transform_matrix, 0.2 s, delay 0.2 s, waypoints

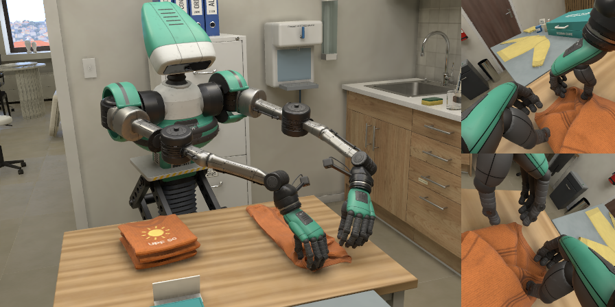R 698 49 18, -6 -2 -100, 96 26 -6, 37, tips 15 21 124, 21 73 125, 4 73 125, -12 74 121, -28 76 109. L 712 151 53, -9 -35 -93, -84 53 -12, 37, tips 15 -21 125, 21 -73 126, 4 -73 125, -13 -74 122, -27 -75 109. Base. Camera 1564 -676 641, -83 48 -28, 51 86 -4
right matrix: -0.257 0.964 -0.062 0.698 0.966 0.257 -0.016 0.049 0.001 -0.064 -0.998 0.018; gripper: 0.037; thumb: 0.015 0.021 0.124; index: 0.021 0.073 0.125; middle: 0.004 0.073 0.125; ring: -0.012 0.074 0.121; little: -0.028 0.076 0.109
left matrix: -0.539 -0.838 -0.090 0.712 -0.770 0.533 -0.351 0.151 0.342 -0.119 -0.932 0.053; gripper: 0.037; thumb: 0.015 -0.021 0.125; index: 0.021 -0.073 0.126; middle: 0.004 -0.073 0.125; ring: -0.013 -0.074 0.122; little: -0.027 -0.075 0.109
base: 0.000 0.000 0.000

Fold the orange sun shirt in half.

right matrix: -0.257 0.964 -0.063 0.695 0.966 0.256 -0.016 0.049 0.001 -0.065 -0.998 0.015; gripper: 0.026; thumb: 0.015 0.026 0.124; index: 0.021 0.067 0.125; middle: 0.004 0.065 0.125; ring: -0.012 0.068 0.121; little: -0.028 0.068 0.109
left matrix: -0.532 -0.842 -0.086 0.712 -0.772 0.525 -0.359 0.151 0.348 -0.125 -0.929 0.053; gripper: 0.038; ring: -0.012 -0.074 0.122
